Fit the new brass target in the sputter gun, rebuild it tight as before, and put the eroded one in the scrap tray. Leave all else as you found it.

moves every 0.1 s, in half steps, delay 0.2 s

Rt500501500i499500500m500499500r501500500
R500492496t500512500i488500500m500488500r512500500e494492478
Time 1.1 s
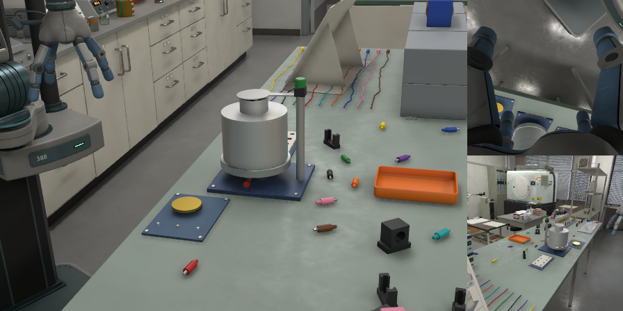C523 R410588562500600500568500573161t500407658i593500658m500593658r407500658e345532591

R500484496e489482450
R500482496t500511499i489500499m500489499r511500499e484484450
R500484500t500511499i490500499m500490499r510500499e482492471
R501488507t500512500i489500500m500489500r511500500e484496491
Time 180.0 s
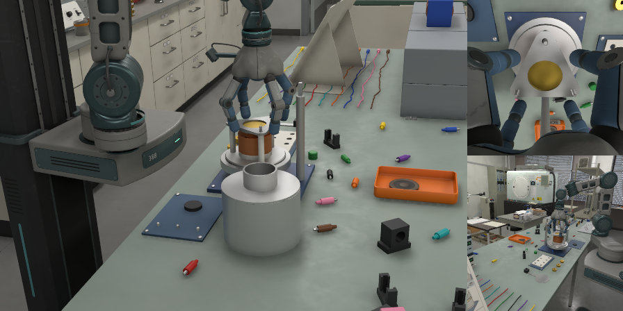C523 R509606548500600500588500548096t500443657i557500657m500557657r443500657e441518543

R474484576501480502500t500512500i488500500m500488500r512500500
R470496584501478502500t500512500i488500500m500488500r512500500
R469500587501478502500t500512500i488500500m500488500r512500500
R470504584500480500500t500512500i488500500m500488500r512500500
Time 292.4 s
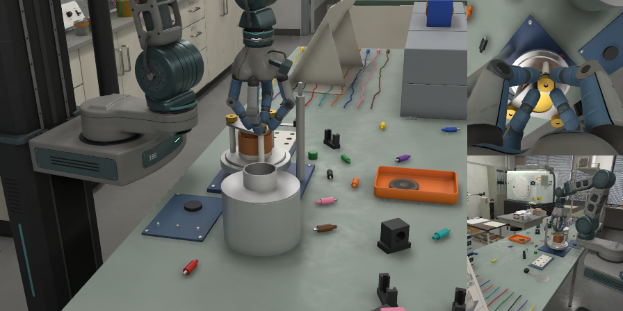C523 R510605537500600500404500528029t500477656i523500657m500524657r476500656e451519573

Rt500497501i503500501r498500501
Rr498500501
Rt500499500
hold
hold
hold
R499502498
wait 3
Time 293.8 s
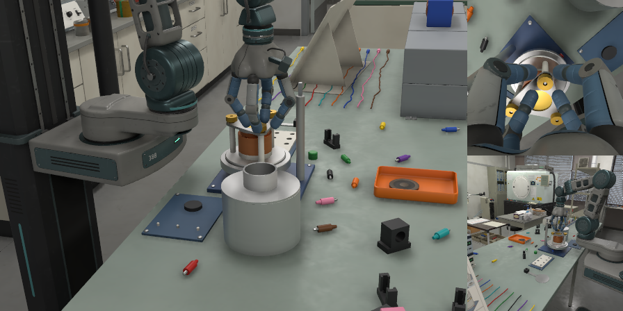C523 R510602536500600500404500529042t500469657i530500658m500530658r470500657e451519574

R499408486501464502500t500464500i538500500m500538500r462500500e493500480
R499424471501432502500t500469500i535500499m500535499r465500499
R498452460501412502500t500480499r477500499
R498476457500404500500
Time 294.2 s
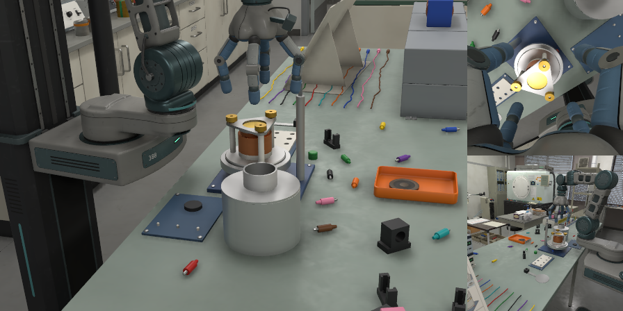C523 R509583535501600500401501511126t500426658i571500659m500571659r429500659e448519574

R498492457500402500500
R498500457500402500500t500499500
R498506457498402501500
R498510457498402501500
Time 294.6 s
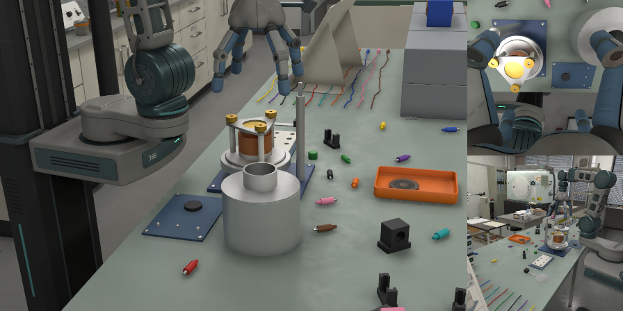C523 R509578525500600500417500444157t500412657i588500657m500588657r412500657e448518565

R498512457500400500500
R498516457500400500500
R498520457500400500500
R499524458500398500500
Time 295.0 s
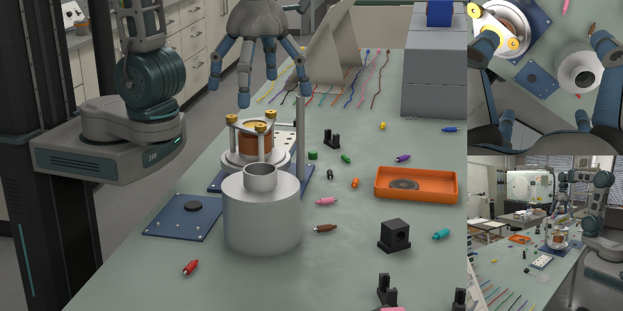C523 R509581516500600500477500403158t500411657i588500657m500588657r411500657e448518556

R498528457499398498500e496500458
R498530457499400498500
R498530457500400500500
R498532457500400500500
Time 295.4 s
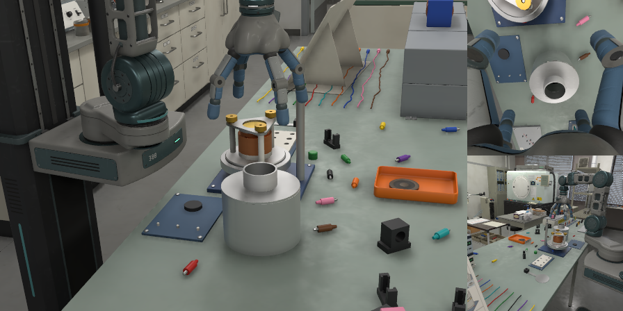C523 R508586507500600500551500414158t500411657i588500657m500588657r411500657e448517548

R498532457500400500500
R496530458500400500500
R498530457500400500500
R499530458499402498500
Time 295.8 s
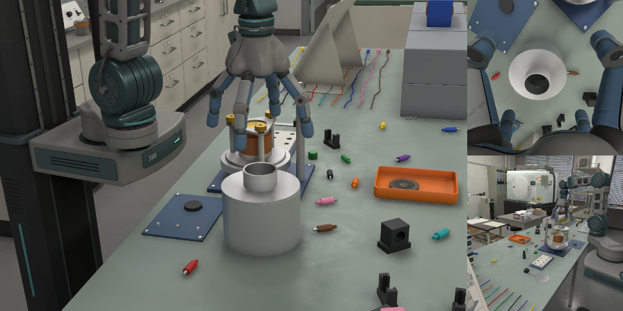C523 R508593497500600500596500472158t500411657i588500657m500588657r411500657e449518540

R498526464499414498500
R499520471500432500500
R498512484500462500500
hold
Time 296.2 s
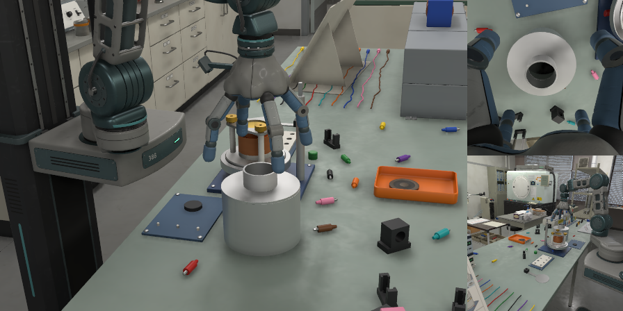C523 R507599489500600500592500538158t500411657i588500657m500588657r411500657e451520533

hold
R501498502
R503500500500500500500
hold
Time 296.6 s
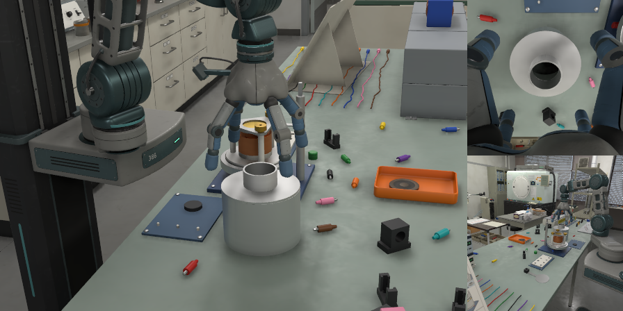C523 R507600488500600500588500548158t500411657i588500657m500588657r411500657e451520531

R500508500
R500522500
R500538500
R500550500
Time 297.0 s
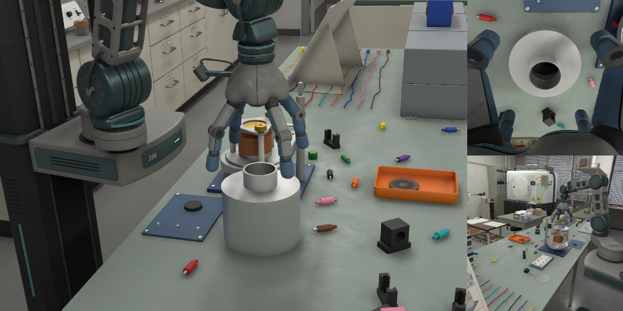C523 R507601488500600500588500548158t500411657i588500657m500588657r411500657e452520531

R502556499
R502558499
R500552500
R500542500
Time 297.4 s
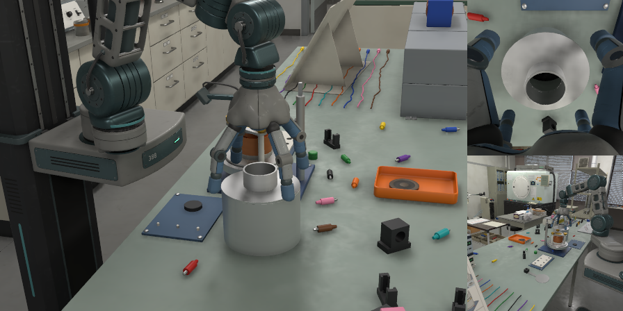C523 R508612487500600501588500548158t500411657i588500657m500588657r411500657e454521529

R500526500
R500512500
hold
hold
